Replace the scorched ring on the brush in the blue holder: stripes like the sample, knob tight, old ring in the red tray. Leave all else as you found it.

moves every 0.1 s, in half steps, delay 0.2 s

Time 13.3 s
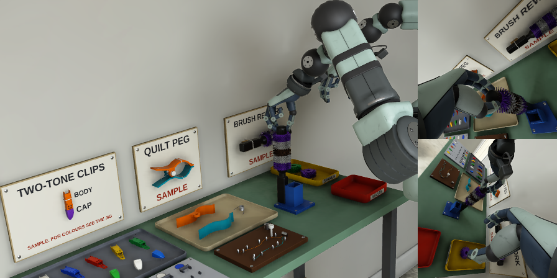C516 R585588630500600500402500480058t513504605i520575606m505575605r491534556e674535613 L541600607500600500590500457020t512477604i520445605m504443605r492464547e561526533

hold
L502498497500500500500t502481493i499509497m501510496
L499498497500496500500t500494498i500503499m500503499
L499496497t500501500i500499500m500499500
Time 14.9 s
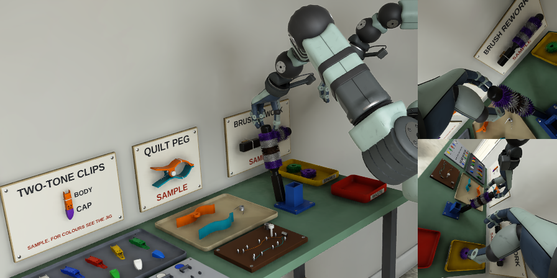C516 R584588630500600500402500480058t513504605i520575606m505575605r491534556e674535613 L531600611500600500564500423044t512489604i520433605m505432605r492466554e549527528

L543498505500534500500
L537500520500534500500
L524500533501534498500
L507500536501534498500
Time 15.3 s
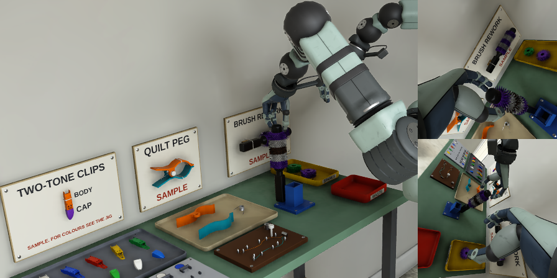C516 R585588630500600500402500480058t513504605i520575606m505575605r491534556e674536613 L539599610499600500543500410044t513489604i520433605m505432605r492466555e546525522

L488498528500534500500
L477498513500532500500
L473496494501532498500
L478498478501534498500
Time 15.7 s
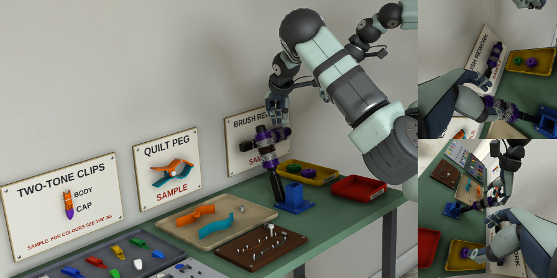C516 R585588630500600500402500480058t513504605i520575606m505575605r491534556e674535613 L540599618499600500520500402044t513489604i520433605m505432605r492466555e544528525

L495498465502534501500
L512498460502534501500
L530496467500532500500
L542498480498532499500
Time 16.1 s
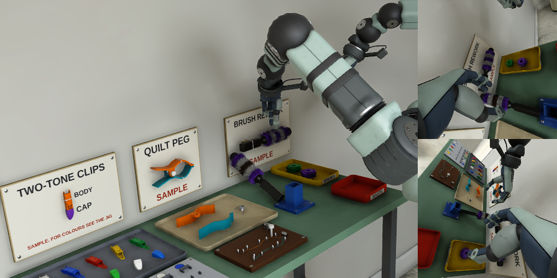C516 R584588630500600500402500480058t513504605i520575606m505575605r491534556e674535613 L537600613499600500496500400044t513489604i520433605m505432605r492466555e538530521

L545500501500534500500
L539500517500534500500
L523500527501534498500
L504498529501534498500
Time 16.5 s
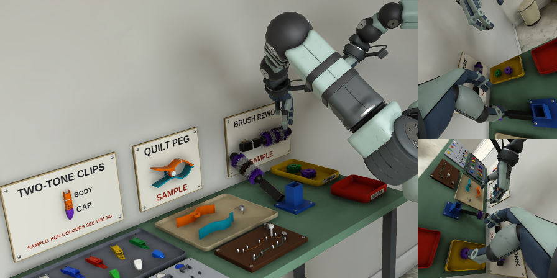C516 R585588630500600500402500480058t513504605i520575606m505575605r491534556e674535613 L545599611499600500472500404044t513489604i520433605m505432605r492466555e536529519

L484498520500534500500
L474498507500530500500
L469498489500518500500
L474498475
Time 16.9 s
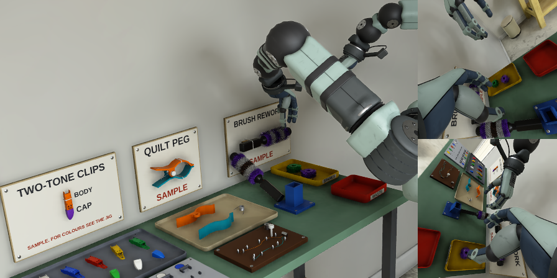C516 R585588630500600500402500480058t513504605i520575606m505575605r491534556e674535613 L545599617500600500450500414044t513489604i520433605m505432605r492466555e537534525

L489498463
L505498460
L523498470
L533498484
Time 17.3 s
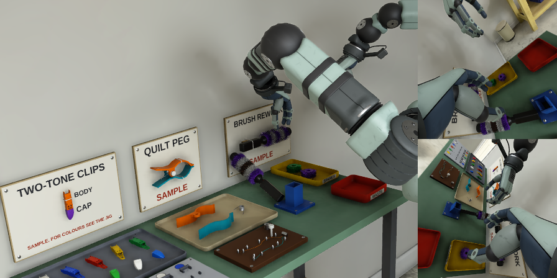C516 R584588630500600500402500480058t513504605i520575606m505575605r491534556e674535613 L541599612500600500445500416044t513489604i520433605m505432605r492466555e534534523

L535498505
L529498522
L512500532
L493500532
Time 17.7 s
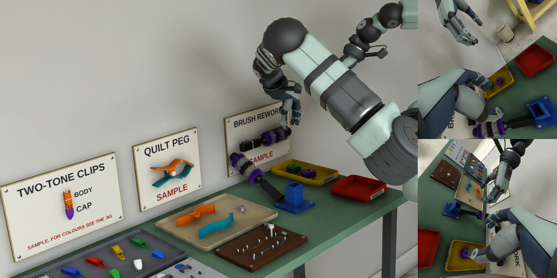C516 R585588630500600500402500480058t513504605i520575606m505575605r491534556e674536613 L547599610500600500445500416044t513489604i520433605m505432605r492466555e535532521

L475498522
L466498508
L465498488
L473498472
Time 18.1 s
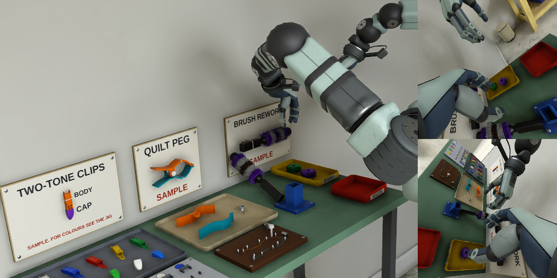C516 R585588630500600500402500480058t513504605i520575606m505575605r491534556e674535613 L545599617500600500445500416044t513489604i520433605m505432605r492466555e537535526

L491496463e480494472
L510498461
L525498471
L533498486
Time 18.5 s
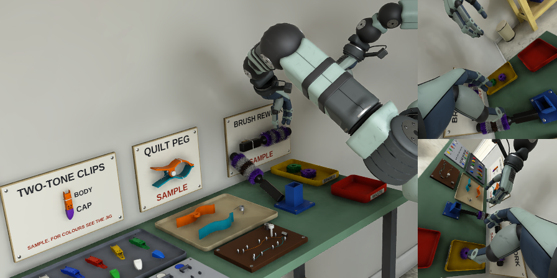C516 R584588630500600500402500480058t513504605i520575606m505575605r491534556e674535613 L541599612500600500445500416044t513489604i520433605m505432605r492466555e534534523

L536498507
L529500522
L509500533
L490500532
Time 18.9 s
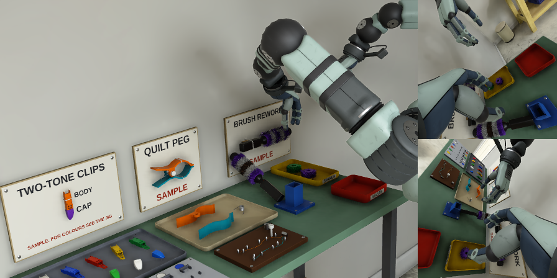C516 R585588630500600500402500480058t513504605i520575606m505575605r491534556e674535613 L547599611500600500445500416044t513489604i520433605m505432605r492466555e534532520

L474498521
L465498505
L466498487
L474498470
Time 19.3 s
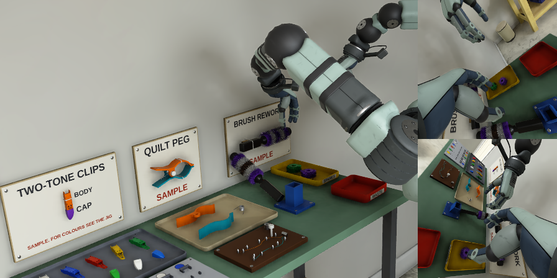C516 R585588630500600500402500480058t513504605i520575606m505575605r491534556e674535613 L545599617500600500445500416044t513489604i520433605m505432605r492466555e536535526

L492498461
L507498461
L510498475
hold
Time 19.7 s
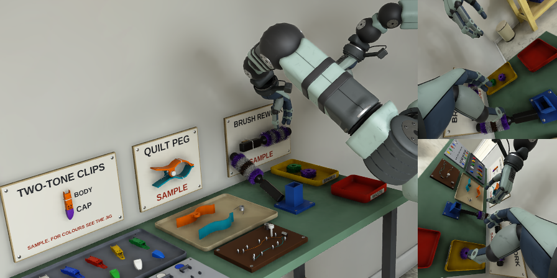C516 R584588630500600500402500480058t513504605i520575606m505575605r491534556e674535613 L541599611500600500445500416044t513489604i520433605m505432605r492466555e534534522

hold
hold
L516500494
L532498495
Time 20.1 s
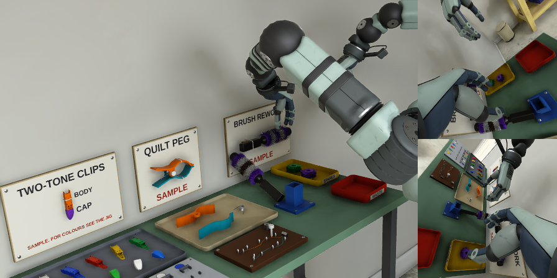C516 R585588630500600500402500480058t513504605i520575606m505575605r491534556e674535613 L542599610500600500445500416044t513489604i520433605m505432605r492466555e533533520

L536498507
L527498521
L509500533
L489500534
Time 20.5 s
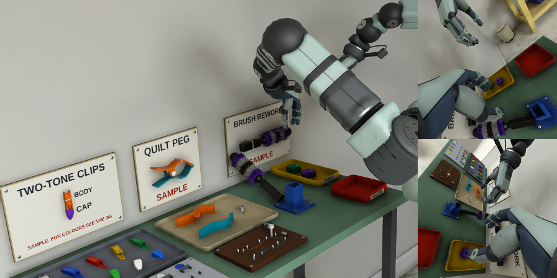C516 R585588630500600500402500480058t513504605i520575606m505575605r491534556e674535613 L547599611500600500445500416044t513489604i520433605m505432605r492466555e535532521

L474500521
L464498503
L465496484
L471496468t500498500i500502500m500501500
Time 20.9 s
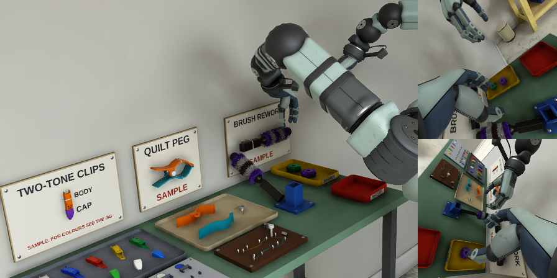C516 R585588630500600500402500480058t513504605i520575606m505575605r491534556e674535614 L545599617500600500445500416044t513489604i520433605m505432605r492466555e536535526

L485498451t500497500i500501500
L498498443t501488499i500505500m500505499r500500499
L505498457t500498500i500502500m500502500r500500501
Lt500493500i500504500m500504500r500500499
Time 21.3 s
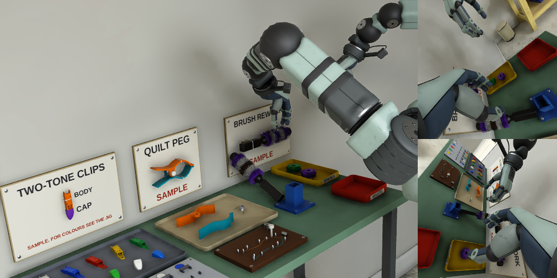C516 R584588630500600500402500480058t513504605i520575606m505575605r491534556e674535613 L540599610500600500445500416042t513487604i520434605m505433605r492466555e533534522

Lt499504501i500499500m500500501r500500501
hold
hold
Lt500502500
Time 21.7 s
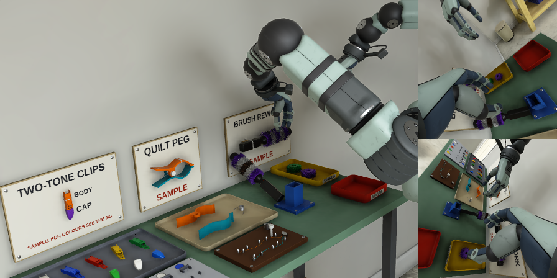C516 R585588630500600500402500480058t513504605i520575606m505575605r491534556e674535614 L540599606500600500445500416034t513483604i520437605m505436605r492466555e532532517

hold
L501496496
hold
hold
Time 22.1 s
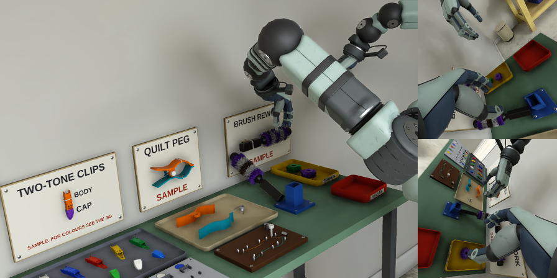C516 R585588630500600500402500480058t513504605i520575606m505575605r491534556e674535613 L540599606500600500445500416038t512486605i520435605m505436605r492466556e532532517

hold
R483508496502496501500t500496500i500503500m500504500 L492496480500498500500t500503500i500497500m500497500
R462518496502492504500t500495500i500505500m500505500 L482492462500494500500
R433530496501486506500 L468484440501490498500
R414538495503482507500 L458480423501488498500e478486425
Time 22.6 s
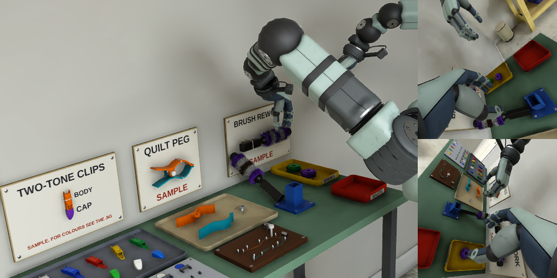C516 R584589630500600500402500479059t513504605i520575606m505575605r491534556e673535614 L540598605500600500446500416039t512486605i520435605m505435605r492466556e532531516

R405544494504480508500 L453478413500486500500e480488414
R405544494504480508500 L454478411500486500500
R407544495503482509500 L457476410500486500500
R408544496503482509500 L456478412499486502500
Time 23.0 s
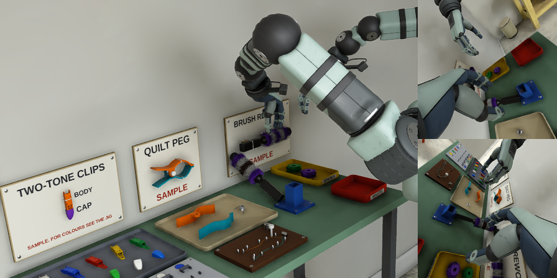C516 R567596630496600501405496468067t513499605i520580606m505579605r491534556e659538617 L532595591500600500453500412044t512489605i520432605m505433605r492466556e528528501

R407546498503480509500 L457478413499486502500
R407546498504480508500 L459480417498486499500
R408550496504480508500 L465482433498490499500
R413554497503480509500 L476488453500492500500
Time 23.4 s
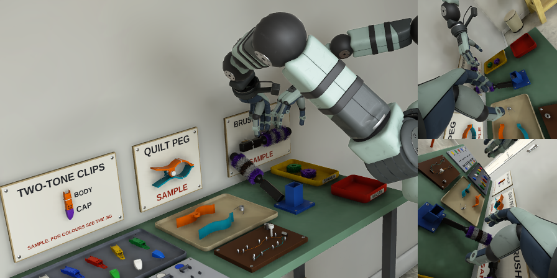C516 R547606629489599502411492455067t513499605i520580606m505579605r491534556e639545619 L523591573500600501462501407044t512489605i520432605m505433605r492466556e528526482

R432570500503480509500 L490494476
R453580502503480509500
R473572504503484507500
R487554501502490504500
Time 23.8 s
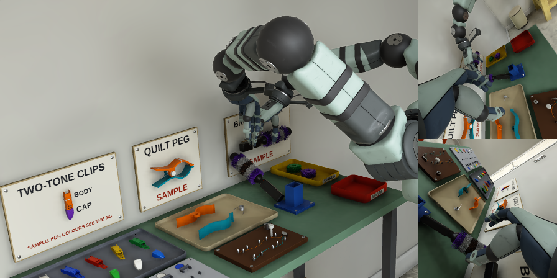C516 R529618629484599502420488442067t513499605i520580606m505579605r491534556e620558616 L517588562500600501468501405044t512489605i520432605m505433605r492466556e529527472

R497528501502496504500
hold
hold
R504498498500500500500
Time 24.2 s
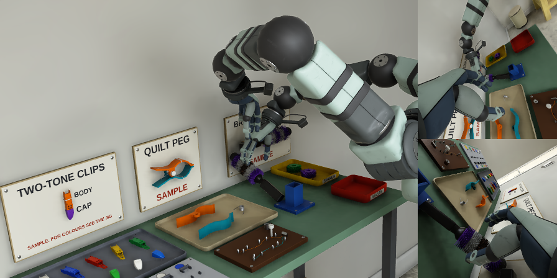C516 R524630629480598503425486435067t513499605i520580606m505579605r491534556e614569615 L517588562500600501468501405044t512489605i520432605m505433605r492466556e529527472

hold
hold
L504498501
R506498499
L504498501
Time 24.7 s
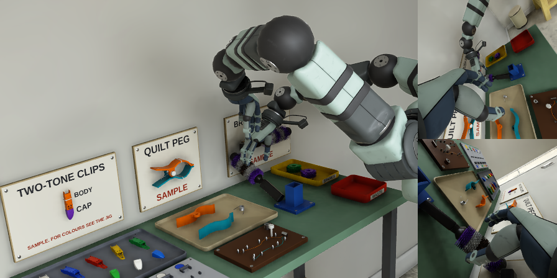C516 R524630629480598503425486435067t513499605i520580606m505579605r491534556e614569615 L517588562500600501468501405044t512489605i520432605m505433605r492466556e529527472

hold
hold
hold
R497526501t500503500i500497500m500497500
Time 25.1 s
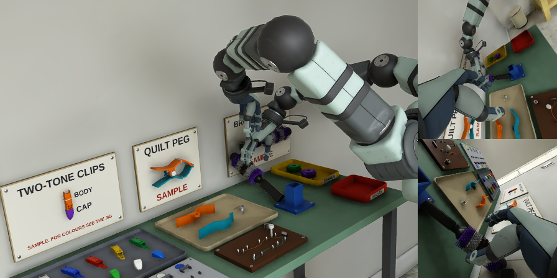C516 R524630629480598503425486435067t513499605i520580606m505579605r491534556e614569615 L517588563500600501468501405044t512489605i520432605m505433605r492466556e529527472

R492550502t500505500i500494500m500495500
R490554501t500509500i500491500m500491500
R494536501t500510500i500490500m500490500
R500520500t500511500i500489500m500489500
